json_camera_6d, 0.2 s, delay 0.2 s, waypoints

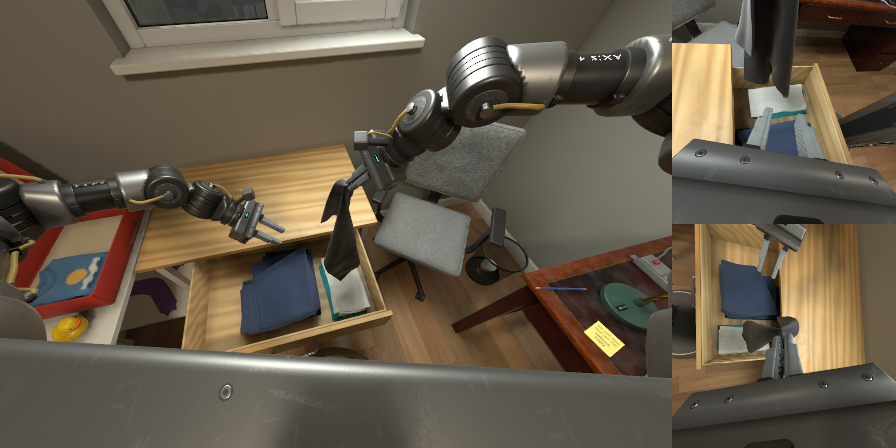R 39 -94 522, -53 33 78, -37 -92 14, 4. L -167 33 648, 75 44 49, -10 81 -58, 32. Base. Head 3 54. Camera 890, 0 -58 -81
{"right": {"position": [0.039, -0.094, 0.522], "rotation": [-0.760, 0.215, -0.613, -0.370, -0.919, 0.136], "gripper": 0.004}, "left": {"position": [-0.167, 0.033, 0.648], "rotation": [0.655, -0.388, -0.649, -0.096, 0.809, -0.580], "gripper": 0.032}, "base": [0.000, 0.000, 0.000], "head": [0.052, 0.948]}

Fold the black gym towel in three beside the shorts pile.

{"right": {"position": [0.039, -0.095, 0.522], "rotation": [-0.763, 0.212, -0.611, -0.366, -0.920, 0.137], "gripper": 0.000}, "left": {"position": [-0.167, 0.033, 0.648], "rotation": [0.655, -0.387, -0.649, -0.096, 0.809, -0.580], "gripper": 0.032}, "base": [0.000, 0.000, 0.002], "head": [0.049, 0.950]}
